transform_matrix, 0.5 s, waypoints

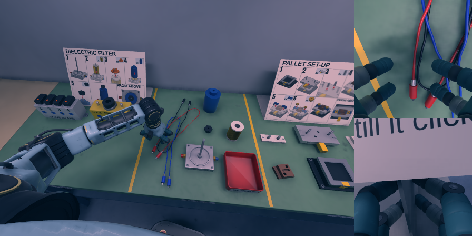R 105 -748 308, 7 -100 -2, -85 -5 -52, 0, tips 18 -9 130, 19 4 130, -19 7 131, -19 -5 131. L 464 211 30, 8 0 -100, -5 -100 -1, 43, tips 19 28 113, 19 -30 116, -19 -31 116, -19 30 116. Base. Camera 124 19 664, 59 17 -79, 28 -96 0
right matrix: -0.517 -0.853 0.068 0.105 -0.051 -0.049 -0.998 -0.748 0.854 -0.519 -0.019 0.308; gripper: 0.000; thumb: 0.018 -0.009 0.130; index: 0.019 0.004 0.130; middle: -0.019 0.007 0.131; ring: -0.019 -0.005 0.131
left matrix: 0.996 -0.050 0.077 0.464 -0.050 -0.999 0.001 0.211 0.077 -0.005 -0.997 0.030; gripper: 0.043; thumb: 0.019 0.028 0.113; index: 0.019 -0.030 0.116; middle: -0.019 -0.031 0.116; ring: -0.019 0.030 0.116
base: 0.000 0.000 0.000

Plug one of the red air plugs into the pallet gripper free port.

right matrix: -0.525 -0.848 0.068 0.104 -0.048 -0.051 -0.998 -0.747 0.850 -0.527 -0.014 0.309; thumb: 0.019 0.014 0.117; index: 0.018 -0.019 0.116; middle: -0.020 -0.028 0.102; ring: -0.020 0.021 0.114
left matrix: 0.995 -0.049 0.082 0.450 -0.049 -0.999 0.000 0.211 0.082 -0.004 -0.997 0.003; gripper: 0.030; thumb: 0.019 0.023 0.109; index: 0.019 -0.022 0.109; middle: -0.019 -0.022 0.109; ring: -0.019 0.022 0.109
